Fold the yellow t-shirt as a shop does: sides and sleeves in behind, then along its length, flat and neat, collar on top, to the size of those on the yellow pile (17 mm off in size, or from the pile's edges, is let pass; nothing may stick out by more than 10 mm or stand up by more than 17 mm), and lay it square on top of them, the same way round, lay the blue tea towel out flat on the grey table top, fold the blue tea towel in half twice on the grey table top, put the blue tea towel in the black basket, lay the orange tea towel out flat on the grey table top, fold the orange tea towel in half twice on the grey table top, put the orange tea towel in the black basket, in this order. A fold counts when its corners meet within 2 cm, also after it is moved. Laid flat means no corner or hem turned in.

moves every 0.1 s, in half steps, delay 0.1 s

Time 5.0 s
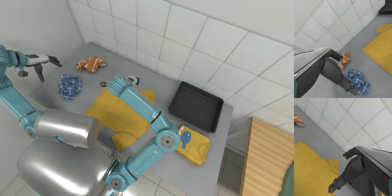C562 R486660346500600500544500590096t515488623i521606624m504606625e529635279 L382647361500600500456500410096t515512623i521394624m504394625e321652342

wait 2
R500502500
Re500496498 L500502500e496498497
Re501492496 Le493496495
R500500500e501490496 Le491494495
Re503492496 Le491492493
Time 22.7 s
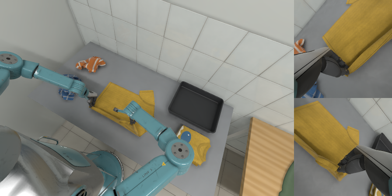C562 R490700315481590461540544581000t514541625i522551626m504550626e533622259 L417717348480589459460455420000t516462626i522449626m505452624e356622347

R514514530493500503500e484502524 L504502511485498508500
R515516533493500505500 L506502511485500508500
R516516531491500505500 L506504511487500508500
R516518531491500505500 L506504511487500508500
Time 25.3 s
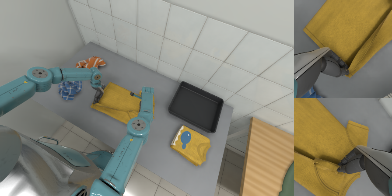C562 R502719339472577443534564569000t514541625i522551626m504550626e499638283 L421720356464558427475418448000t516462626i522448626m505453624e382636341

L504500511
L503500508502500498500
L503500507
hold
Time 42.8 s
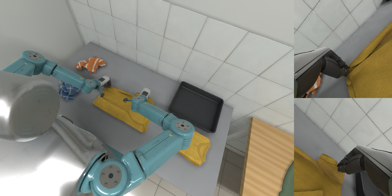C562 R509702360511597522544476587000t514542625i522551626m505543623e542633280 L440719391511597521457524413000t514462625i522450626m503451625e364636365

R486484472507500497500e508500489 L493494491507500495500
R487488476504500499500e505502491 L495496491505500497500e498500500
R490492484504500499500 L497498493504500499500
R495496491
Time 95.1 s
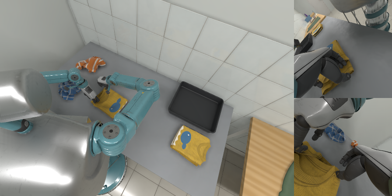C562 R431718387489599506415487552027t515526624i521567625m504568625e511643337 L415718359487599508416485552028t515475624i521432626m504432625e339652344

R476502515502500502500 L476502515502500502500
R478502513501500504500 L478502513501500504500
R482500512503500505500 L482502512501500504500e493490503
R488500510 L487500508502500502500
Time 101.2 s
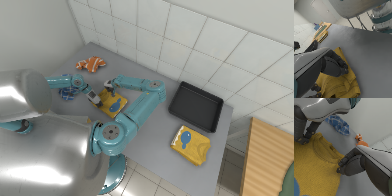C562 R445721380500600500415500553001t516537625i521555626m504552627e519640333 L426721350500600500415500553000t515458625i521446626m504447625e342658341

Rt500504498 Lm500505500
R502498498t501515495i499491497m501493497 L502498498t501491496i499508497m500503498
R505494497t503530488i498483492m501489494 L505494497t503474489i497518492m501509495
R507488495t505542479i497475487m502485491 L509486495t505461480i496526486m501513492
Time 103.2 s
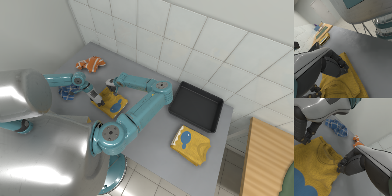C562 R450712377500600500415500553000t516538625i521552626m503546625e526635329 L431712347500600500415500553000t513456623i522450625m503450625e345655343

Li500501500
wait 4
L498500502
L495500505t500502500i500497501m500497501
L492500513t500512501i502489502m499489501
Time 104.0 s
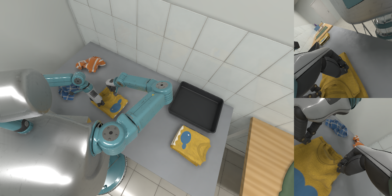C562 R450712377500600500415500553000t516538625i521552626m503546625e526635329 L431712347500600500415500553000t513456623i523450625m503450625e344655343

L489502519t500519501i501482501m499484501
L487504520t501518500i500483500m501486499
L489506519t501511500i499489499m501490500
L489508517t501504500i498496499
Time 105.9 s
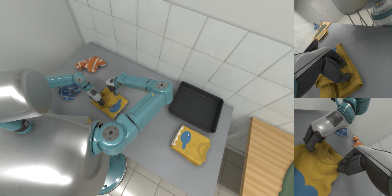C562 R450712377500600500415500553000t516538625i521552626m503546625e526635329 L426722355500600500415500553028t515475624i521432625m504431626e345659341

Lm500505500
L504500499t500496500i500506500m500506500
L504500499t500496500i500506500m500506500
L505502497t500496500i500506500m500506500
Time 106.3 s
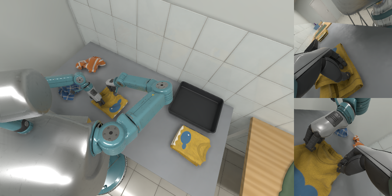C562 R450712377500600500415500553000t516538625i521552626m503546625e526635329 L427722355500600500415500553020t515471624i521436626m504436626e345659341

L505502497t500496500i500507500m500506500
Lt500496500i500507500m500506500
L502502498t500495500i500507500m500506500
L502502498t500495500i500508499m500506500e503494505
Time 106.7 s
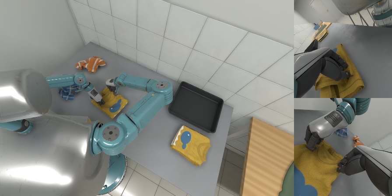C562 R450712377500600500415500553000t516538625i521552626m503546625e526635329 L428722354500600500415500553010t515468625i521443626m504443626e346659341

Lt500494499i500508498m500506499
Lt500494500i500507498m500506499
Lt500493499m500506499
Lt501490497i499507497m500503498
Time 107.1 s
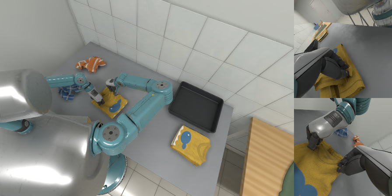C562 R450712377500600500415500553000t516538625i521552626m503546625e526635329 L428722354500600500415500553001t515465625i521449626m504449626e346658342

Lt503475490i498518492m501509495
Lt505462481i496526486m501513492
Lt506460479i497528485m501514492
hold
hold
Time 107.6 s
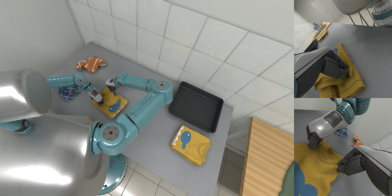C562 R450712377500600500415500553000t516538625i521552626m503546625e526635329 L428722354500600500415500553000t515463625i521450626m505452625e346658342

hold
L500500498
L500498498
L503492496
L503488492
R502498498 L505482491
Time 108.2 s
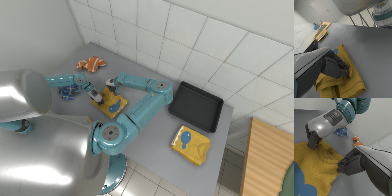C562 R450712377500600500415500553000t516538625i521552626m503546625e526635329 L428721353500600500415500553000t515463625i521450626m505453625e346658342

R502496498 L508478487
R502494498 L510472485
R504492499498502500500 L511470483498500500500
R504490499 L513468484
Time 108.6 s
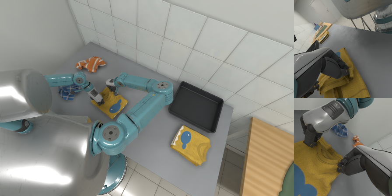C562 R450712376500600500415500553000t516538625i521552626m503546625e527634329 L430717351500600501415500553000t515463625i521450626m505453625e345656343

R505490497 L515468484
R507488495 L516468484
R511484496 L516468484
R513480494 L518468485
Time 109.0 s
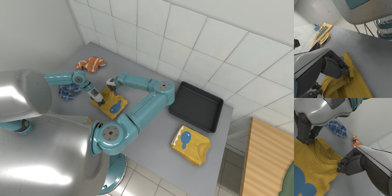C562 R451709376500600500416500554000t516538625i521552626m503546625e528633328 L433710348500600500415500553000t515463625i521450626m505453625e346654344

R516476490 L518468485
R518470487 L518470485
R520468487 L518470485
R522466485 L520470485e515480508
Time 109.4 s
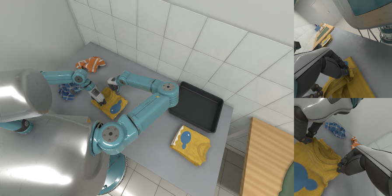C562 R455703373500600500416500554000t516538625i521552626m503546625e532630325 L437702344500600500415500553000t515463625i521450626m505453625e348651346

R522464485 L520470485
R522464485 L520470485
R522466485 L520470485
R520468487e517478478 L520470487
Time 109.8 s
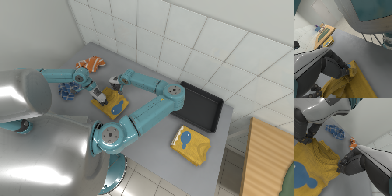C562 R460697371500600500416500554000t516538625i521552626m503546625e536627319 L441697341500600500415500553000t515463625i521450626m505453625e352648347

R520470487 L520470487
R520470487 L520468487
R520470487 L520468487
R520470487 L520468487
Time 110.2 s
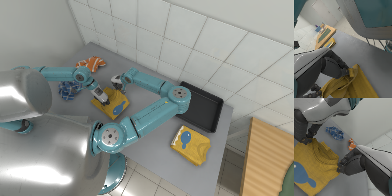C562 R464690368500600500416500554000t516538625i521552626m503546625e540623314 L445690338500600500415500553000t515463625i521450626m505453625e356645348

R520470487 L520470487
R520468489 L520470487
R520470489 L520472487
R520474489 L518474488
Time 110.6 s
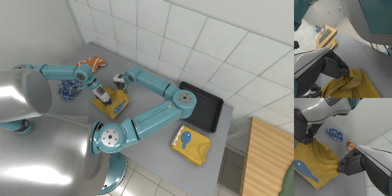C562 R469682364500600500416500554000t516538625i521552626m503546625e544621308 L450683335500600500415500553000t515463625i521450626m505453625e360641349

R516478490 L516476490
R511482492 L513482494
R509486493 L509486495
R507490497 L507492497
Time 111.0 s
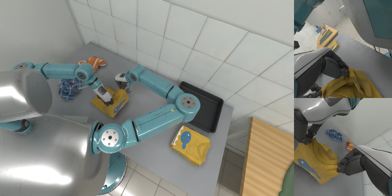C562 R472678362500600500416500554000t516538625i521552626m503546625e546620304 L453678333500600500415500553000t515463625i521450626m505453625e364639350

R504494499 L504494499
hold
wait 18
R498500500 L498500500
R496500501 L496500501 B500499499
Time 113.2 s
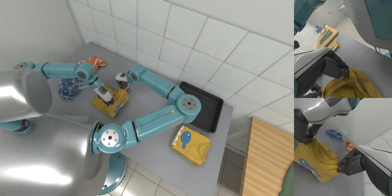C562 R473677362500600499416500554000t516538625i521552626m503546625e546620303 L454677333500600500415500553000t515463625i521450626m505453625e365638350

R489500504500498500500 L492500503e492492503 B499498497
R485500508 L487500506500498500500 B499497495
R480500509500496500500 L483500508500496500500 B498495493
R476500513 L478500509500496500500 B498494491
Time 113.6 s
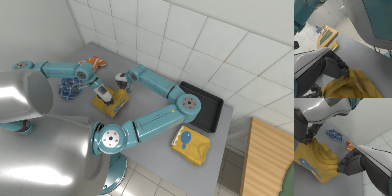C562 R472677362500600499416501554000t516538625i521552626m503546625e546620304 L454677333500600500416500554000t515463625i521450626m505453625e364637350

R470500514502496500500 L476500511500496500500 B497493490
R465500517502494500500 L470500514500496500500 B497492488
R461500518500494500500e478490539 L465500515500494500500 B496491486
R457500520500494502500e473488543 L463500517500494500500 B496490485
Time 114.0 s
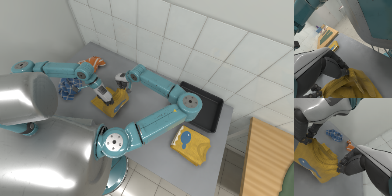C562 R472677362500600500416500553000t516538625i521552626m503546625e548619305 L454677333500600500416500554000t515463625i521450626m505453625e364637351

R452498521500494502500 L459500516500494500500 B496489484
R448500523500492500500 L455500518500492502500 B495488482
R444500526500492500500 L452500521500492502500 B495487481
R442500526502492500500 L450500521500492500500 B495487480
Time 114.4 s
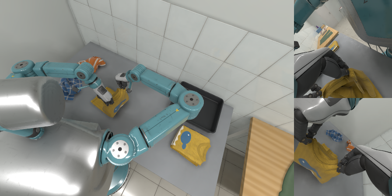C562 R472677362500600499416500553000t516538625i521552626m503546625e549618306 L454677333500600500415500553000t515463625i521450626m505453625e364637351

R439500527502492500500 L448500521500492500500 B495486479
R437500527500492500500 L446500522500490500500 B494485479
R437500529500490500500e450494553 L446500522500490502500 B494485478
R435498529500490500500 L444500524500492502500 B494485478
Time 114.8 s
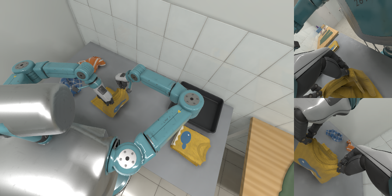C562 R472677362500600500416500554000t516538625i521552626m503546625e549618307 L454677333501600500415500553000t515463625i521450626m505453625e364638351

R433498531502490500500 L442500524500492500500 B494485477
R433500531500492500500 L442500524500490500500e437494487 B494485477
R433500529500492500500 L444500524500490500500e438492485 B494485477
R433500529502490500500 L444500524500490500500e440492483 B494485478
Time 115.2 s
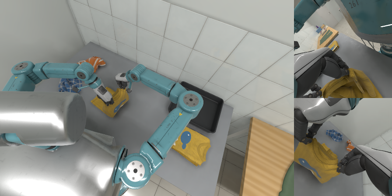C562 R472677362500600500416500554000t516538625i521552626m503546625e548618306 L454677333500600500416500554000t515463625i521450626m505453625e364638350

R435500529502490500500 L444500522498492500500 B494485478
R437500529500492500500 L446500522500492502500 B494485479
R439500529500492500500 L448500523500492502500 B494486479
R442500526500492500500e445504532 L450500521500492500500 B495487480
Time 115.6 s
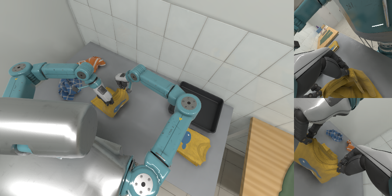C562 R472677362500600500416500554000t516538625i521552626m503546625e546619303 L454677333500600500416500554000t515463625i521450626m505453625e364637347

R444500524502492500500e447502529 L450500521500492500500 B495487481
R448500525502492500500e450504525 L455500520500492500500 B495488482
R450500523500494500500 L459500518500492502500 B495489483
R454500522500494500500 L461500516500494500500 B496490484
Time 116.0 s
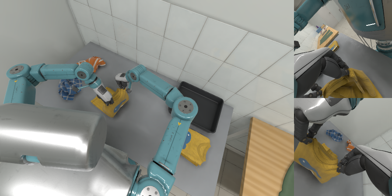C562 R472677362500600500416500553000t516538625i521552626m503546625e543621300 L454677333500600500415500553000t515463625i521450626m505453625e364635343

R459500518502494500500 L463500515500494500500 B497490486
R465500517502494500500 L470500514 B497491488
R469500516 L474500512500496502500 B497493489
R472500512500496500500 L476500511500496500500 B497494490
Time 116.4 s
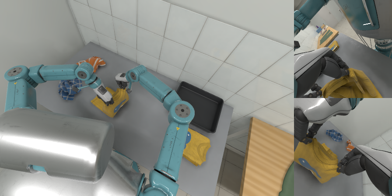C562 R472677362500600500416500553000t516538625i521552626m503546625e540623296 L454677333500600500416500554000t515463625i521450626m505453625e365635340

R476500511 L481500507500496500500 B498495493
R485500508500498500500 L487500506 B499496495
R491500505 L491500505 B499497496
R493500503
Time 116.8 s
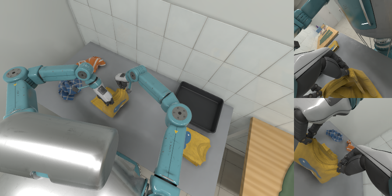C562 R472677362500600500416500554000t516538625i521552626m503546625e537624295 L454677333500600500415500553000t515463625i521450626m505453625e365634338

L498500500
hold
hold
hold
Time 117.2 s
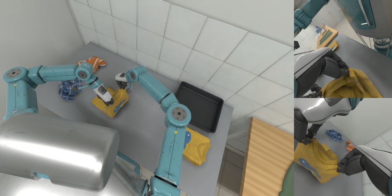C562 R472677362500600500416500554000t516538625i521552626m503546625e537624294 L454677333500600500416500554000t515463625i521450626m505453625e365634337

L500500500
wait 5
L502500498
R502502498 L504502499
R507506495502500502500 L507506495502500502500
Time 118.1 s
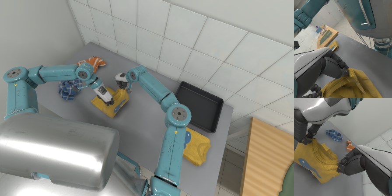C562 R472677362500600500416500554000t516538625i521552626m503546625e537624294 L454677333500600500416500554000t515463625i521450626m505453625e365634338

R511508492503500505500 L509508493503500505500
R518512488505500507500 L516510488505500507500
R522516485505500509500 L520514485505502509500
R527520482505500509500 L525520483505502509500
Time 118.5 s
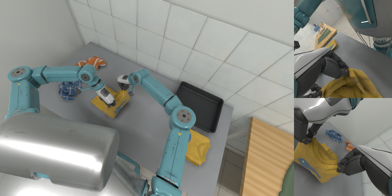C562 R475679360496600503416495554000t516538625i521552626m503546625e542625293 L456679331496600503416495554000t515463625i521450626m505453625e368634339

R529522480506502511500 L529522482507500509500
R531524480506502511500 L532524478508500511500
R532526478506500511500 L532524478508502511500
R531526480506500511500 L531526480508502511500
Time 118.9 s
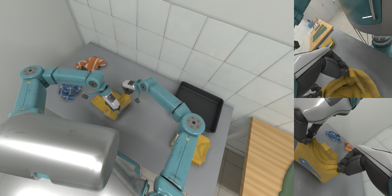C562 R481684356489599507417486554000t516538625i521552626m503546625e552630287 L462684327488599508417486554000t515463625i521450626m505453625e377637343

R529528480507500509500e539524469 L529526480506500511500
R530528478507500509500e535522469 L530528478506500511500
R530530478505500509500 L530530478507500509500
R530530478505500509500 L530530478507500509500
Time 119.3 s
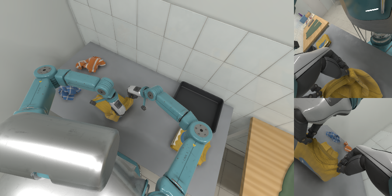C562 R487690352482598512418478554000t516538625i521552626m503546625e560636281 L468690323480597513419477554000t515463625i521450626m505453625e389639346

R529532480505500509500 L530530478506500511500
R529530480505500509500 L529530480508500511500
R531530480505500509500 L529532480509500509500
R529530480507500509500 L530530478507500509500
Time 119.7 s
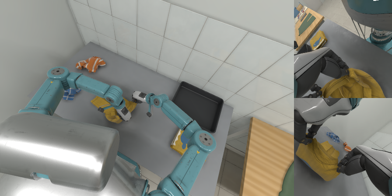C562 R493696348475596516420471553000t516538625i521552626m503546625e566643273 L474696319472594518421467552000t515463625i521450626m505453625e401642347

R529532480507500509500 L529530480506500511500
R529532480505500507500 L529530480506500511500
R529530480505500509500 L530530478507500509500
R529528480507500509500 L528530478508500511500e560506491
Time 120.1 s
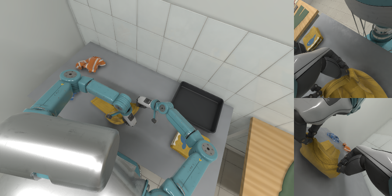C562 R499703344470593520422463551000t516538625i521552626m503546625e569652265 L480703314465591523424458550000t515463625i521450626m505453625e413645346

R529530480507500509500 L529528480508500511500
R529530480506500511500 L531528480508500511500
R529528480506500511500 L529528480508500511500
R527528480507500509500 L527528480508500511500
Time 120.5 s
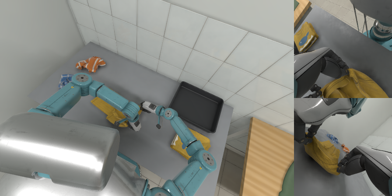C562 R505709339462589525425455549000t516538625i521551626m503546625e571660256 L487709310457586528428449547000t515463625i521450626m505453625e426647343

R529528480507500509500 L527528480508500513500
R527530480506500511500 L529528480508500511500
R525528481506500511500e492524473 L527526480508500511500
R522524485505500509500 L525524483507500509500
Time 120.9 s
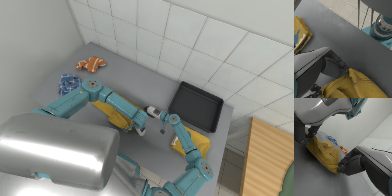C562 R510714336457586528429448547000t516538625i521551626m503546625e570668247 L491714307450581532433441544000t515463625i521450626m505453625e439649337

R520520487505500507500 L520520487505500509500e533516470
R516516488503500505500 L516516488505500507500e522522473
R511510492503500505500 L512510490503502505500e515520478
R509508495 L507508495502502502500e508518485
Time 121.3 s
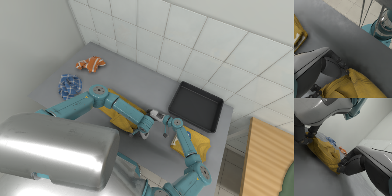C562 R515718333452582532432442545000t516538625i521551626m503546625e568671243 L496718303445575536437434541000t515463625i521450625m505453625e446652331

L504506499e501514492
Le501508496
R500500500
hold
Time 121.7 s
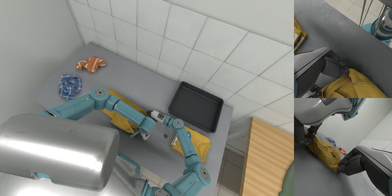C562 R516719332451581532432441544000t516538625i521552626m503546625e568672242 L497719303444575537438433541000t515463625i521450625m505453625e447655329

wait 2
R500500500498500498500t504537481i497478488m502492494 L500498500498500498500t504466483i497523488m500508495
R500500500497500493500t501517492i499494495m501505498 L500498500497500493500t502484493i499503498m500496499e483516504
R500500500494500489500t499494498i499511499m500518501 L500498500492500487500t500505499i500488500m500487500e469528506
R502498500490500484500t499486500i499517501m501520502 L498498500488498482500t500512500i500483500m500483501
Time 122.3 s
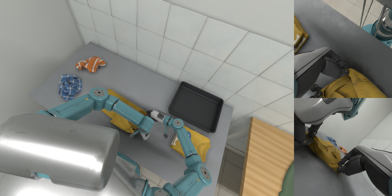C562 R516719332454583531430444545000t516540624i522554626m503549624e568671243 L497719303447577535436436543000t515462624i521448626m503451624e446656329

R502498498488500482500t499483500i499515500m502519501 L500498500487498480500t500516501i500482499m501482501
R500498498487500482500t500489501i500509500m501509500 L502498500485500478500t500511501i500489500m501488501
R500498498487500480500t500496500i500501499m500503499 L502498500485500478500t500504500i500497500m501495500
R500498498487500480500 L500498500485500478500
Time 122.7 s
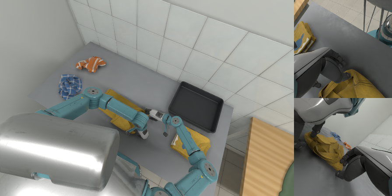C562 R516719332465591523424458550029t515525624i521569625m504569625e572665246 L498719302460588526427452548029t515475624i521431625m504432625e437660332

R502498498485500480500t500501500m500499500 L500498498485500476500t500499500
R502498498485500478500 L502500498483500475500
R502498498485500478500 L504500499483500475500
R503500496485500478500 L503500496483500477500
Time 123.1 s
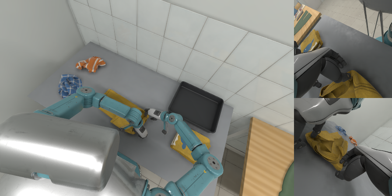C562 R517719331480597513419476553027t515526624i521568625m504568625e575657251 L499719302476596516420471552028t515475624i521432625m504432625e427664335

R503500494485500478500e501458533 L505500497485500478500
R503500492485500478500 L505502495485500476500
R505498493483500477500 L505502495483500475500
R505500493483500477500 L505504495483500475500
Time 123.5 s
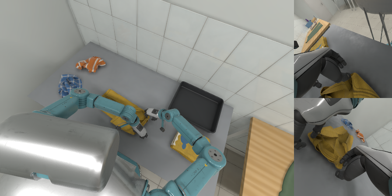C562 R519720329497600502416496555027t515526624i521568625m504568625e575649258 L500719300493600505416492554028t515474624i521432625m504432625e418667334

R507500495487500478500 L509502495485500478500
R509500493488500482500 L509502493488500482500
R511500492494500489500 L514502490492500489500
R514504488497500495500 L518504488495500493500
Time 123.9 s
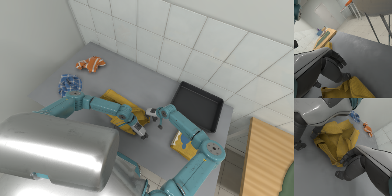C562 R521719327511599493417513555027t515526624i521568625m504568625e574644263 L503720299508600495417510554028t515474624i521432625m504432625e411671333

R518502487498500498500 L520502485
R520502487498500498500 L522502485498500498500
R520502487498500498500 L522502485499500496500
R520502487498500498500 L520504485499500496500
